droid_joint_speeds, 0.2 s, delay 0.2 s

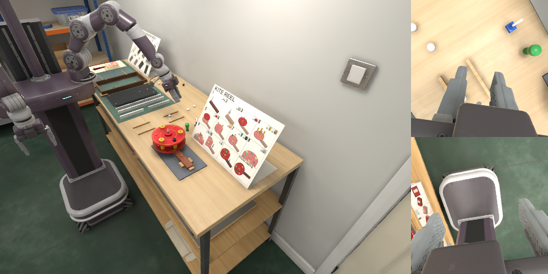R joints -17 20 26 121 0 13 17, 334 -104 100, 0 0 -100, 0 -100 0, 94. L joints 50 29 25 93 10 10 -12, 382 566 137, 28 29 -91, 74 -67 1, 32. Torso joints 722. Base. Camera 1342 40 755, -62 46 -64, 60 80 0

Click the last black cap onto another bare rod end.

[0.00, 0.00, 0.00, 0.00, 0.00, 0.00, 0.00, 0.00, 0.56, 0.17, -0.05, -0.16, -0.12, 0.12, 0.10, 0.66, 0.000, 0.000, 0.000, 0.00]
